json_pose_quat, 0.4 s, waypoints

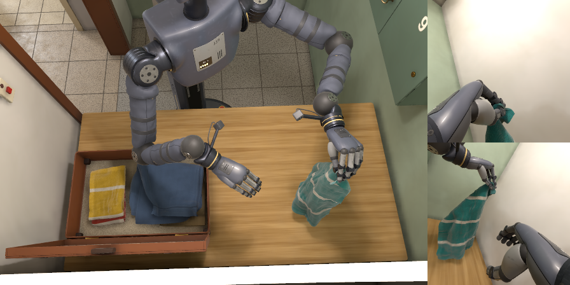R 539 -138 353, 42 29 -86, 82 28 50, 60, tips 15 9 124, 21 84 125, 4 84 125, -13 84 122, -27 86 109. L 697 51 491, 72 -46 -52, -56 6 -83, 0, tips 16 -40 125, 22 -54 127, 7 -51 125, -12 -47 122, -27 -49 109. Base. Camera 704 -362 1402, -30 18 -94, 57 82 -2
{"right": {"position": [0.539, -0.138, 0.353], "rotation": [0.093, 0.545, 0.795, 0.248], "gripper": 0.060, "thumb": [0.015, 0.009, 0.124], "index": [0.021, 0.084, 0.125], "middle": [0.004, 0.084, 0.125], "ring": [-0.013, 0.084, 0.122], "little": [-0.027, 0.086, 0.109]}, "left": {"position": [0.697, 0.051, 0.491], "rotation": [0.180, -0.511, 0.707, -0.455], "gripper": 0.000, "thumb": [0.016, -0.040, 0.125], "index": [0.022, -0.054, 0.127], "middle": [0.007, -0.051, 0.125], "ring": [-0.012, -0.047, 0.122], "little": [-0.027, -0.049, 0.109]}, "base": [0.000, 0.000, 0.000]}

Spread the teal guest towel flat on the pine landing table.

{"right": {"position": [0.538, -0.143, 0.354], "rotation": [0.094, 0.549, 0.793, 0.247], "ring": [-0.013, 0.085, 0.122]}, "left": {"position": [0.696, 0.014, 0.491], "rotation": [0.179, -0.509, 0.708, -0.456], "thumb": [0.022, -0.085, 0.096], "index": [0.018, -0.024, 0.111], "middle": [0.005, -0.039, 0.118], "little": [-0.028, -0.050, 0.109]}, "base": [0.001, 0.000, 0.043]}
